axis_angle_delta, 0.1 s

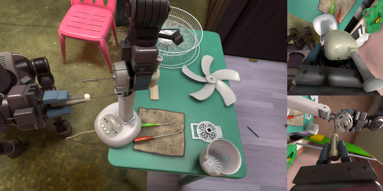R 530 325 1034, 20 98 -5, -45 14 88, 25. L 531 517 1054, 20 -14 -97, 96 -19 22, 74. Camera 788 368 1447, -42 30 -86, 43 90 10

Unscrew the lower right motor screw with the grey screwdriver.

right position: 0.0 0.0 -0.3; rotation: 0.21 0.98 -0.05 29.8; gripper: 0.0
left position: 0.0 -0.2 0.2; rotation: -0.92 0.40 0.02 1.2; gripper: 6.5
